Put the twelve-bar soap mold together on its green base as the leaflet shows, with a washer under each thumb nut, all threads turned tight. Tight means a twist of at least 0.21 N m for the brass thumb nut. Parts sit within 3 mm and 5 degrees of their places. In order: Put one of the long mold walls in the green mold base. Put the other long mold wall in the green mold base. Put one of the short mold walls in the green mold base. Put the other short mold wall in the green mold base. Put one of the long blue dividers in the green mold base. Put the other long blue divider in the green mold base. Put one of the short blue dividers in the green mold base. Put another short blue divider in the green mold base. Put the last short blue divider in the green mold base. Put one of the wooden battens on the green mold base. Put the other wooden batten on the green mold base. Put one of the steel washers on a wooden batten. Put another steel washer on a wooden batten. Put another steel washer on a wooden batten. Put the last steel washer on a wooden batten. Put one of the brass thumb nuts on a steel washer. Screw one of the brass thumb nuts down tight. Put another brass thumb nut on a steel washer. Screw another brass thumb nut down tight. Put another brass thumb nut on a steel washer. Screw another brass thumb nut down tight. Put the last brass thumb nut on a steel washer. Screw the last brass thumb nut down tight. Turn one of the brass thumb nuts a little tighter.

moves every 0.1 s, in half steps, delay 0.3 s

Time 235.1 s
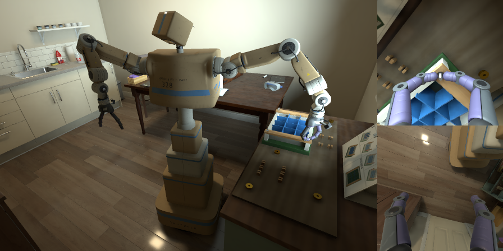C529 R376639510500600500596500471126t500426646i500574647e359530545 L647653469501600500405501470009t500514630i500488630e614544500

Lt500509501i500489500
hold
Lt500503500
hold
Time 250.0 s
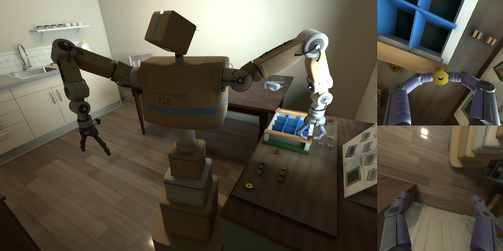C529 R378639448500600500596500471126t500426646i500574647e361530483 L647651469500600501593500463021t500520629i500482630e617532461

L501498506500622500500
L501498506500620500500
L502500504499620502500
L502500504499620502500
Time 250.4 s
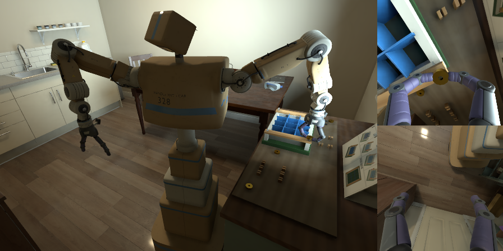C529 R378639448500600500596500471126t500426646i500574647e361530483 L647651469501600501532501405021t500520629i500482630e617534455

L502500504500620500500
L503500502500620500500
L503500502500622500500
L503500502500620500500
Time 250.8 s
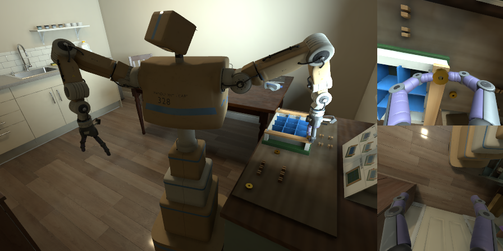C529 R378639448500600500596500471126t500426646i500574647e361530483 L647652469500600500448500415021t500520629i500482630e618537450

L502500501500614500500
L502500501500570500500
L502498501500526500500
hold
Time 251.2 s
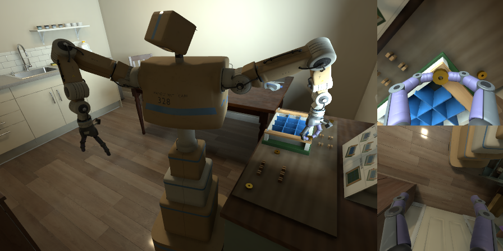C529 R378639448500600500596500471126t500426646i500574647e361530483 L647652469500600501401500484021t500520629i500482630e618540445

L501500503498500499500
hold
hold
L501496503500498500500t500491496i500514493
